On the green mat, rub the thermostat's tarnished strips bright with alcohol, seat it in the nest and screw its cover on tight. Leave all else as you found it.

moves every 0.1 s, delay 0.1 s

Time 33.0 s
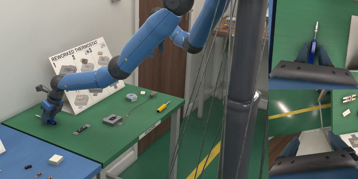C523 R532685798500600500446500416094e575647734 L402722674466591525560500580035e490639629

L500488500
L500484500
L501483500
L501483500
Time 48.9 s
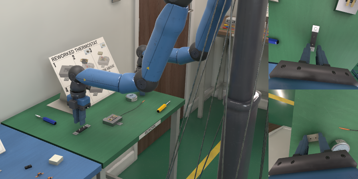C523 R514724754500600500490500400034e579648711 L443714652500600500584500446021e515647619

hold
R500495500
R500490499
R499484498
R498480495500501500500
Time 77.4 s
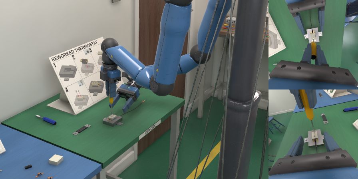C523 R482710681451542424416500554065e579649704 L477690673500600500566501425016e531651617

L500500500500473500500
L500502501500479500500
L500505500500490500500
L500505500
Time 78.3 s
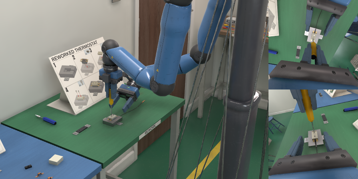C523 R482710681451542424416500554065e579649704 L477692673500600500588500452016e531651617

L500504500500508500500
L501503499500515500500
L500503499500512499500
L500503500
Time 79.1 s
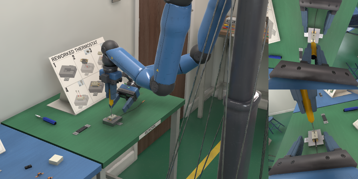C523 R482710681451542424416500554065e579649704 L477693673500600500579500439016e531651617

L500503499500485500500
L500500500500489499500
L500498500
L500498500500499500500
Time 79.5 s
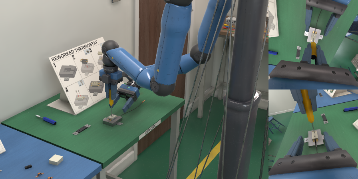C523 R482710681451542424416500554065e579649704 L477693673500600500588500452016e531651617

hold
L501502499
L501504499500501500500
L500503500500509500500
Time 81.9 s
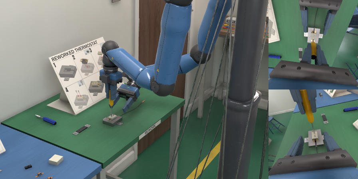C523 R483710681451542424416500554065e579649704 L477693673500600500580500440016e531651617

L500502500500546500500
L500502500500554500500
L500502500500554500500
L500502500500554499500
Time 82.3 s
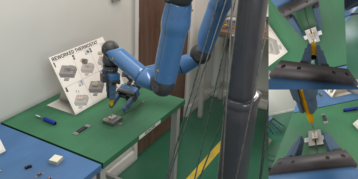C523 R483710681451542424416500554065e579649704 L477693673500600500528500404016e531651617

L500502500500554499500
L500502500500555500500
L500502500500555500500
L500502500500554500500
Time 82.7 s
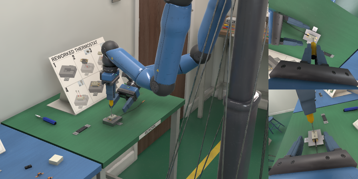C523 R482710681451542424416500554065e579649704 L477693673500600500449500414016e531651617

L500502500500554500500
L500502500500555500500
L500502500500555500500
L500502500500554500500
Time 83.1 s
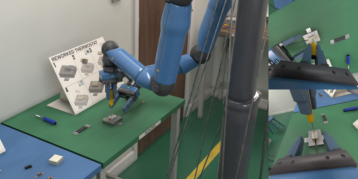C523 R483710681451542424416500554065e579649704 L477693673500600500402500479016e531651617

L500502500500554500500
L500502500500555500500
L500502500500554500500
L500502500500554500500
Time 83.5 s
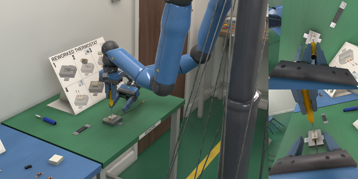C523 R483710681451542424416500554065e579649704 L477693673500600500417500556016e531651617

L500501500500551500500
L500498500500532500500
L500495499500508500500
L500496500500480500500
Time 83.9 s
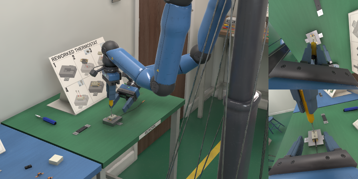C523 R482710681451542424416500554065e579649704 L477693673500600500461500592016e531651617

L500498500500458500500
L501499500500449500500
L500500500500447500500
L500500500500447500500
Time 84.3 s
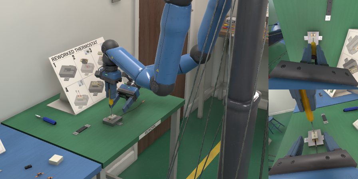C523 R482710681451542424416500554065e579649704 L477692673500600500415500553016e531651617

L500500500500447500500
L501500500500447500500
L501500500500447500500
L500500500500447500500
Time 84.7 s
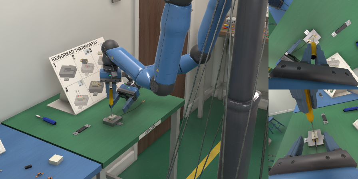C523 R482710681451542424416500554065e579649704 L477692673500600500403500475016e531651617

L500500500500447500500
L500499500500448500500
L500500500501447500500
L500500500501447500500
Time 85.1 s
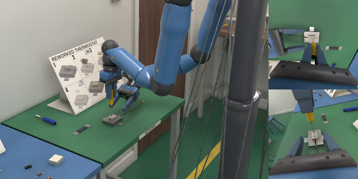C523 R482710681451542424416500554065e579649704 L477692673500600500450500413016e531651617

L501500499500447500500
L500499500500447500500
L500500500500447500500
L500500500500447500500
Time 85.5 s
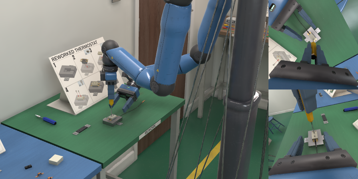C523 R482710681451542424416500554065e579649704 L477692673500600500529500404016e531651617

L500500500500447500500
L500500500500447500500
L500500500500447500500
L500499500500447500500
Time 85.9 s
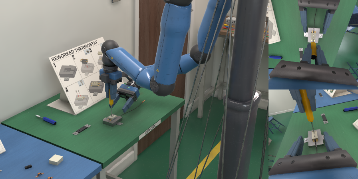C523 R482710681451542424416500554065e579649704 L477693673500600500589500455016e531651617

L500499500500447500500
L500500500500447500500
L500501500500451500500
L500502500500470500500
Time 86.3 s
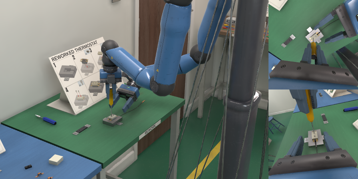C523 R482710681451542424416500554065e579649704 L477693673500600500595500532016e531651617

L501504500500491500500
L501503500500507500500
L500501500500515500500
L500502500500512500500
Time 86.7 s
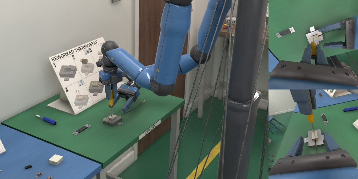C523 R483710681451542424416500554065e579649704 L477693673500600500591500541016e531651617

hold
hold
L500501500500522500500
L500502500500544500500
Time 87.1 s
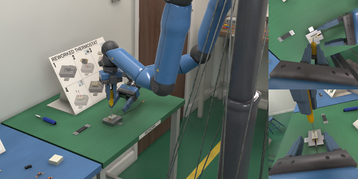C523 R483710681451542424416500554065e579649704 L477693673500600500595500530016e531651617

L500502500500551500500
L500502500500552500500
L500502500500552500500
L500502500500552500500
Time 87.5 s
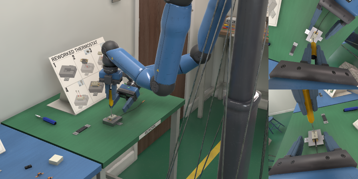C523 R483710681451542424416500554065e579649704 L477693673500600500590500457016e531651617

L500502500500553500500
L500502500500553500500
L500502500500553500500
L500502500500552500500
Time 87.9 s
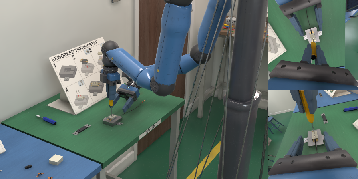C523 R483710681451542424416500554065e579649704 L477693673500600500533500406016e531651617

L500502500500552500500
L500502500500552500500
L500502500500552500500
L500502500500553500500
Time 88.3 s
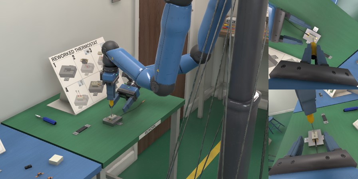C523 R483710681451542424416500554065e579649704 L477693673500600500467500406016e531651617

L500502500500553500500
L500502500500552500500
L500502500500552500500
L500502500500553500500
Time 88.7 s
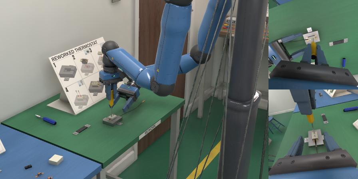C523 R482710681451542424416500554065e579649704 L477693673500600500406500465016e531651617

L500502500500553500500
L500502500500552500500
L500502500500552500500
L500501500500553500500
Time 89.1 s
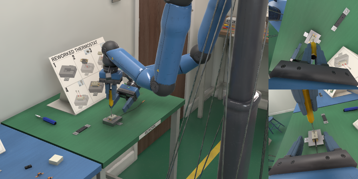C523 R482710681451542424416500554065e579649704 L477693673500600500405500532016e531651617

L500502500500552500500
L500501500500549500500
L500498500500531500500
L500495500500508500500
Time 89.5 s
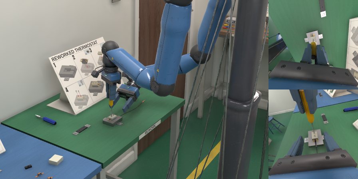C523 R482710681451542424416500554065e579649704 L477693673500600500459500591016e531651617

L500496500500480500500
L500498500500458500500
L500499500500448500500
L500500500500447500500
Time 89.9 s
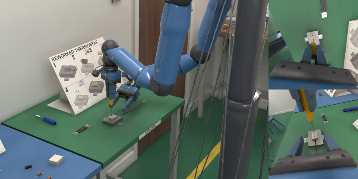C523 R482710681451542424416500554065e579649704 L477692673500600500427500569016e531651617

L500500499500447500500
L500500499500447500500
L501500500500447500500
L501500500500447500500
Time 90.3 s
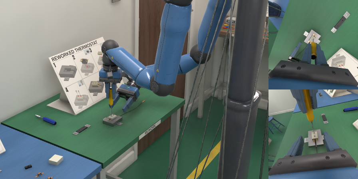C523 R482710681451542424416500554065e579649704 L477692673500600500400500495016e531651617

L500500500500447500500
L500500500501447500500
L500499500501447500500
L500500500500447500500
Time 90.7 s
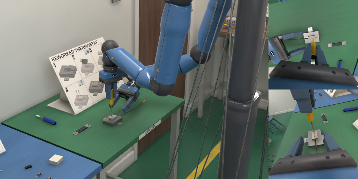C523 R482710681451542424416500554065e579649704 L477692673500600500427500432016e531651617

L500500500500447500500
L501500500500447500500
L501500500500447500500
L500500500500447500500
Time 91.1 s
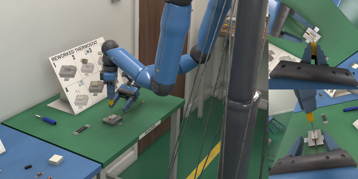C523 R482710681451542424416500554065e579649704 L477693673500600500509500400016e531651617

L500499500500447500500
L500499500501447500500
L500500500501447500500
L500500500500447500500
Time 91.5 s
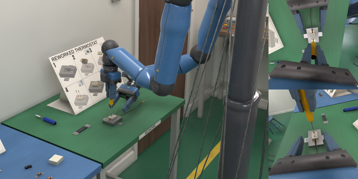C523 R482710681451542424416500554065e579649704 L477693673500600500578500437016e531651617

L500500500500447500500
L500500500500447500500
L500500500500447500500
L500500500500451500500
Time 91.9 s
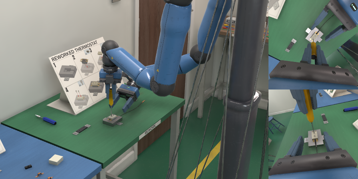C523 R482710681451542424416500554065e579649704 L477693673500600500599500513016e531651617

L500502500500469500500
L500504500500491500500
L500503500500507500500
L500501500500515500500
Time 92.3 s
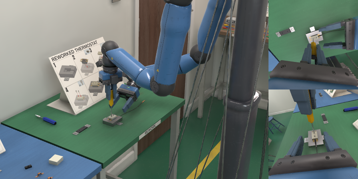C523 R482710681451542424416500554065e579649704 L477693673500600500589500546016e531651617

L500501500500512500500
hold
hold
L500502500500522500500
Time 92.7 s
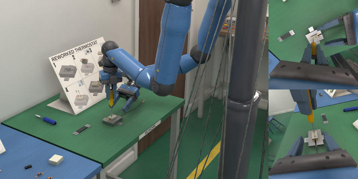C523 R482710681451542424416500554065e579649704 L477693673500600500594500535016e531651617

L500502500500544500500
L500502500500552500500
L500502500500552500500
L500502500500552500500
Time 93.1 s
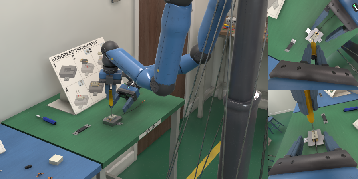C523 R483710681451542424416500554065e579649704 L477693673500600500597500474016e531651617

L500502500500552500500
L500502500500552500500
L500502500500552500500
L500502500500553500500
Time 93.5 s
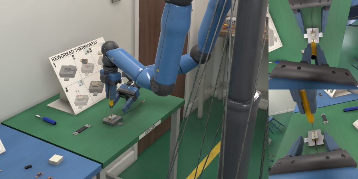C523 R483710681451542424416500554065e579649704 L477694673500600500552500414016e531651617

L500502500500553500500
L500502500500553500500
L500502500500552500500
L500502500500552500500
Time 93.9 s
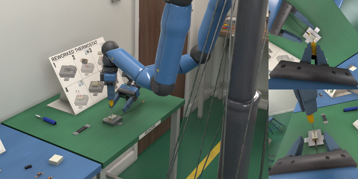C523 R483710681451542424416500554065e579649704 L477694673500600500476500403016e531651617

L500502500500553500500
L500502500500553500500
L500502500500552500500
L500502500500552500500
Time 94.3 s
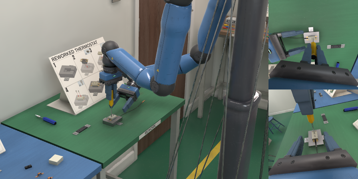C523 R483710681451542424416500554065e579649704 L477694673500600500415500448016e531651617

L500502500500553500500
L500502500500553500500
L500502500500552500500
L500502500500552500500
